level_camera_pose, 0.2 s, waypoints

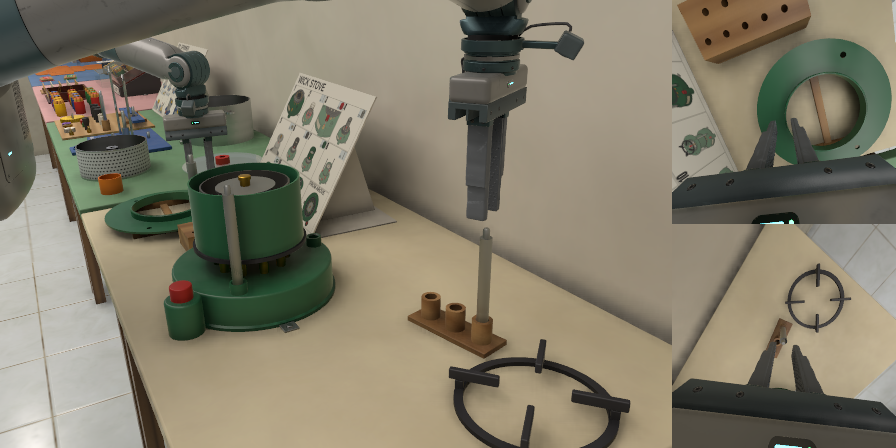R 172 270 728, -1 100 0, -56 -1 -83, 30. L -316 417 1311, 0 100 0, -96 0 -27, 26. Base. Camera 1274, -2 37 93, 100 5 0
R543568432499600500444499417030 L421604578500600500404500473026 B500500500

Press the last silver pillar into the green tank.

R544569432500600500444500417030
